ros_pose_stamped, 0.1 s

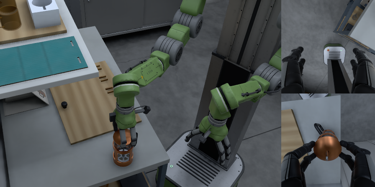R 602 -109 991, 1 -2 -100, 51 86 -1, 63, tips 19 -41 147, 18 38 147, -18 38 146, -18 -42 147. L 435 145 986, 1 -2 -100, -2 -100 2, 126, tips 18 74 147, 18 -74 147, -18 -74 147, -18 74 147. Base. Camera 1134 372 1901, -57 -44 -69, -65 76 4
right_pose: {position: {x: 0.6024, y: -0.1090, z: 0.9906}, orientation: {x: 0.264, y: 0.964, z: -0.006, w: 0.008}}
right_gripper: {position: 0.0631}
right_thumb: {thumb_x: 0.0188, thumb_y: -0.0408, thumb_z: 0.1466}
right_index: {index_x: 0.0184, index_y: 0.0384, index_z: 0.1466}
right_middle: {middle_x: -0.0184, middle_y: 0.0375, middle_z: 0.1465}
right_ring: {ring_x: -0.0184, ring_y: -0.0416, ring_z: 0.1466}
left_pose: {position: {x: 0.4353, y: 0.1448, z: 0.9863}, orientation: {x: 1.000, y: -0.008, z: 0.007, w: 0.008}}
left_gripper: {position: 0.1261}
left_thumb: {thumb_x: 0.0184, thumb_y: 0.0740, thumb_z: 0.1466}
left_index: {index_x: 0.0184, index_y: -0.0741, index_z: 0.1465}
left_middle: {middle_x: -0.0184, middle_y: -0.0741, middle_z: 0.1465}
left_ring: {ring_x: -0.0184, ring_y: 0.0741, ring_z: 0.1465}
base: {forward: 0.0000, left: 0.0000, turn_left: 0.000}

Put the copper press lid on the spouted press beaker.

right_pose: {position: {x: 0.6025, y: -0.1088, z: 0.9868}, orientation: {x: 0.264, y: 0.965, z: -0.005, w: 0.008}}
right_gripper: {position: 0.0484}
right_thumb: {thumb_x: 0.0186, thumb_y: -0.0290, thumb_z: 0.1450}
right_index: {index_x: 0.0184, index_y: 0.0196, index_z: 0.1435}
right_middle: {middle_x: -0.0184, middle_y: 0.0180, middle_z: 0.1429}
right_ring: {ring_x: -0.0184, ring_y: -0.0198, ring_z: 0.1435}
left_pose: {position: {x: 0.4354, y: 0.1448, z: 0.9863}, orientation: {x: 1.000, y: -0.008, z: 0.007, w: 0.008}}
